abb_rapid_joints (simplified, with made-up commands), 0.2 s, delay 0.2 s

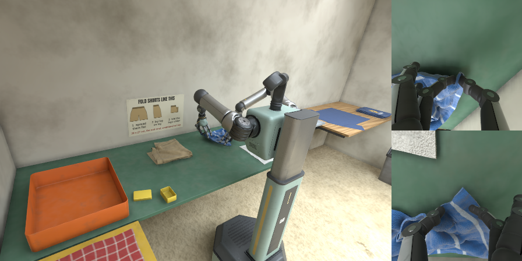R joints 111 26 -125 116 -55 -2 73, 491 -106 35, 16 6 -99, -25 97 2, 46, tips 0 -33 145, 23 102 129, 0 32 147, -23 99 132. L joints 109 10 -128 72 -51 28 -3, 654 60 70, 6 -16 -99, 95 33 0, 1, tips 0 11 144, 23 -77 146, 0 -8 145, -23 -77 145. Torso joints 666. Base. Camera -651 1030 830, 75 -52 -42, -54 -84 7
T_ROB_R: MoveAbsJ [111.4,25.6,-124.7,116.4,-55.4,-2.4,72.6], v10, fine, tool0;
T_ROB_R: g_MoveTo 46.4;
T_ROB_R: Set_thumb [0.0,-32.6,145.4];
T_ROB_R: Set_index [23.0,102.2,129.5];
T_ROB_R: Set_middle [0.0,31.5,146.9];
T_ROB_R: Set_ring [-23.0,99.3,132.1];
T_ROB_L: MoveAbsJ [108.6,10.2,-127.9,72.1,-50.9,28.1,-3.2], v10, fine, tool0;
T_ROB_L: g_MoveTo 1.1;
T_ROB_L: Set_thumb [0.0,10.8,143.8];
T_ROB_L: Set_index [23.0,-77.5,145.5];
T_ROB_L: Set_middle [0.0,-8.0,144.7];
T_ROB_L: Set_ring [-23.0,-77.1,145.5];
Set_torso [665.7];
Set_base [0.0,0.0,0.0];

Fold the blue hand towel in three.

T_ROB_R: MoveAbsJ [111.8,24.9,-124.2,114.4,-56.5,1.1,71.8], v40, fine, tool0;
T_ROB_R: g_MoveTo 50.6;
T_ROB_R: Set_thumb [0.0,-35.1,145.3];
T_ROB_R: Set_middle [0.0,33.3,146.8];
T_ROB_R: Set_ring [-23.0,103.1,128.3];
T_ROB_L: g_MoveTo 0.0;
T_ROB_L: Set_thumb [0.0,1.9,139.8];
T_ROB_L: Set_index [23.0,-77.4,145.7];
T_ROB_L: Set_middle [0.0,3.8,139.7];
T_ROB_L: Set_ring [-23.0,-77.2,145.6];
Set_base [0.0,0.1,0.0];
